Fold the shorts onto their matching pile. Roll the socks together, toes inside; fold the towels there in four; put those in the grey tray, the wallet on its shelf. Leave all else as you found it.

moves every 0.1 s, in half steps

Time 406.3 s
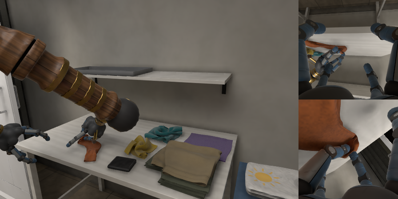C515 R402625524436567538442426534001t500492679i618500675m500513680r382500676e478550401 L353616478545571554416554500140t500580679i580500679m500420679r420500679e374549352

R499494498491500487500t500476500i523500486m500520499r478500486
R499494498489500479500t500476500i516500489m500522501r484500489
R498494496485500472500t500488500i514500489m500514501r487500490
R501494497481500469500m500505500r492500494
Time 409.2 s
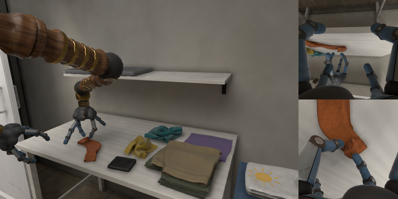C515 R406621521499600500414499551035t500473678i645500658m500528678r354500658e463515440 L353616478545571554416554500140t500580679i580500679m500420679r420500679e374549352

R481492510493500488500t500506498i496500504m500492497r504500503
R477494512494498489500t500500501i499500500m499500500r500500499
R475496513494498489500t500503499i499500501m500495498r501500501
R476500510494500489500t500497502i504500496m500503503r497500498
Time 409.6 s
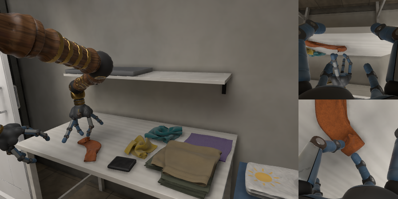C515 R402620524508600494414510550028t500476678i642500661m500524676r356500659e452514446 L353616478545571554416554500140t500580679i580500679m500420679r420500679e374549352

R478502510495500491500t500498501m500502502
R478506510496500493500i504500496m500503502r499500499
R478508510498500492500i505500496
R483510507498500492500
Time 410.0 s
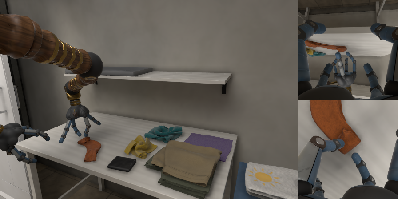C515 R397622526514599491415516550033t500474679i644500659m500526679r357500660e441515450 L353616478545571554416554500140t500580679i580500679m500420679r420500679e374549352

R488510504497500495500r497500497
R494512501498500496500i501500499
R497514499500500496500
R499514498500500496500e475504504
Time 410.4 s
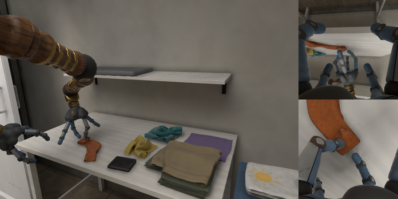C515 R396624527516598490415519550033t500474679i646500657m500526679r357500660e434516451 L353616478545571554416554500140t500580679i580500679m500420679r420500679e374549352

R499514498e478504505
R497516499499500498500
R501516497
R499508498
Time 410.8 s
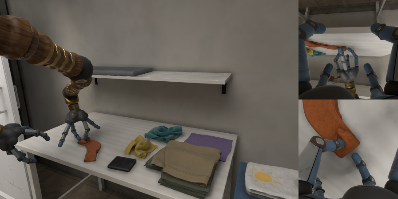C515 R396628527518598488416521550033t500474679i646500657m500526679r357500660e430518451 L353616478545571554416554500140t500580679i580500679m500420679r420500679e373549352

hold
hold
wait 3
R501498497
hold
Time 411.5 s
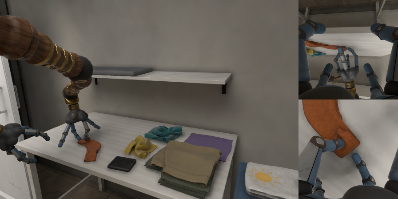C515 R396628527518598489416521550033t500474679i646500657m500526679r357500660e430518451 L353616478545571554416554500140t500580679i580500679m500420679r420500679e373549352

R501498497
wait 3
R499500498
hold
R501500497
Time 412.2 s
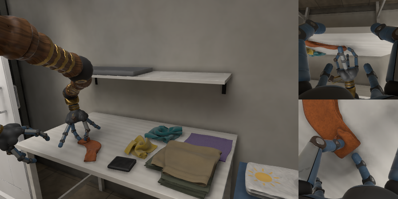C515 R396629527518598489416521550033t500474679i646500657m500526679r357500660e430518451 L353616478545571554416554500140t500580679i580500679m500420679r420500679e373549352

hold
hold
R499500498
hold
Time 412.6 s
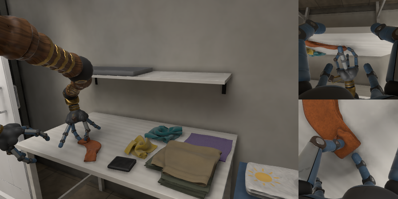C515 R397629527518598489416521550033t500474679i646500657m500526679r357500660e430518451 L353616478545571554416554500140t500580679i580500679m500420679r420500679e373549352

R498500496
hold
R501498497
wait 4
R499500498
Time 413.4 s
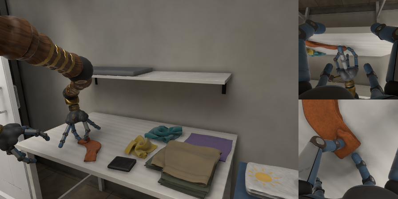C515 R397629527518598489416521550033t500474679i646500657m500526679r357500660e430518451 L353616478545571554416554500140t500580679i580500679m500420679r420500679e373549352

hold
hold
R501500497
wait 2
Rt500502500m500499500r497500497
Rt500505500m500496500
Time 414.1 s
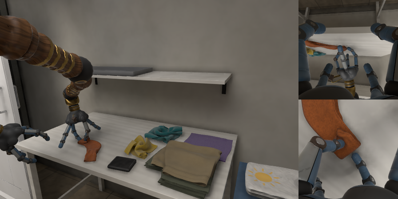C515 R397630527518598489416521550031t500475679i646500657m500526678r357500660e430519451 L353616478545571554416554500140t500580679i580500679m500420679r420500679e373549352

R499500498502500499500t500505500
R499500498501500497500t500505500m500496500r497500497
R499500498498500496500t500505500m500496501
R496500497497500495500t500505500m500496501
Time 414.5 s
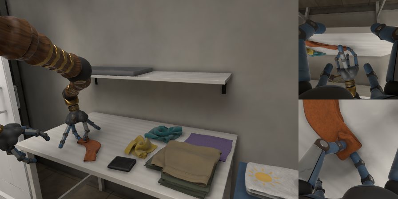C515 R397630527519597489416522550021t500480679i646500657m500521678r358500661e429519451 L353616478545571554416554500140t500580679i580500679m500420679r420500679e373549352

R496500497496500493500t500506500m500496501
R499500498496500493500t500506500m500495500
R499500498495500491500t500506500m500495500
R499500498494500489500t500506499m500495500
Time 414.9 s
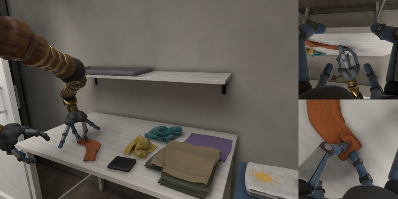C515 R396630527525596485418529549008t500487680i646500657m500514679r358500661e422519452 L353616478545571554416554500140t500580679i580500679m500420679r420500679e373549352

R497502499493500488500t500507499m500495500
R497502499494500489500t500507499m500494500
R498500496498500492500t500502499m500494500
R500502496t500507496i499500501m500493496
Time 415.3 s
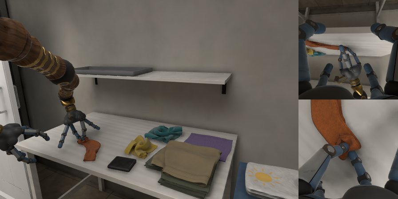C515 R396630527531593482420536548003t500488681i646500657m500511681r358500661e411520453 L352616478545571554416554500140t500580679i580500679m500420679r420500679e373549352

Rt500514493i495500504m500486492r500500499
Rt500519490i493500506m500480487r504500503
Ri492500506r507500505
Ri492500506r506500504
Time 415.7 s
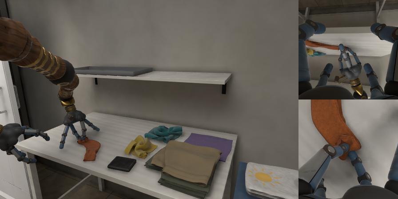C515 R396630527531593482420536548001t500490681i638500664m500511680r368500669e411520453 L353616478545571554416554500140t500580679i580500679m500420679r420500679e373549352

Ri492500506r503500502
Ri492500505r499500500
Ri492500505r498500499
Ri492500505
